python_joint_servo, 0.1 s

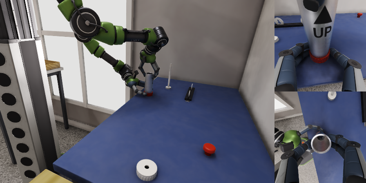R joints -25 25 64 41 -99 53, 541 95 123, 16 24 -96, 85 -52 1, 40, tips 0 -28 145, 12 28 146, -12 30 146. L joints 8 4 50 79 -72 -24, 537 95 20, 80 -49 -34, -55 -83 -10, 48, tips 0 32 145, 12 -32 146, -12 -34 146. Torso joints 816. Base. Camera 439 -789 366, 4 93 -37, 100 -3 4
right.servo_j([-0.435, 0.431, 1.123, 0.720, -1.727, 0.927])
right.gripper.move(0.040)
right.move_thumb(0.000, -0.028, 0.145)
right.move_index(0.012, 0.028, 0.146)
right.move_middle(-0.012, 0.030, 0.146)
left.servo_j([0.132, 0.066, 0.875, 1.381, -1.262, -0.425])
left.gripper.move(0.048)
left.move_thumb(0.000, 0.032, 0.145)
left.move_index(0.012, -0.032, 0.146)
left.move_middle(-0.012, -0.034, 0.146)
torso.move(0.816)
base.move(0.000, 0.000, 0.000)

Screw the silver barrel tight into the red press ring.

right.servo_j([-0.486, 0.277, 1.345, 0.696, -1.341, 1.461])
right.gripper.move(0.025)
right.move_thumb(0.000, -0.011, 0.140)
right.move_index(0.012, 0.017, 0.143)
right.move_middle(-0.012, 0.016, 0.143)
left.servo_j([0.024, -0.044, 1.006, 1.549, -1.001, -0.370])
left.gripper.move(0.033)
left.move_thumb(0.000, 0.016, 0.140)
left.move_index(0.012, -0.018, 0.144)
left.move_middle(-0.012, -0.018, 0.143)
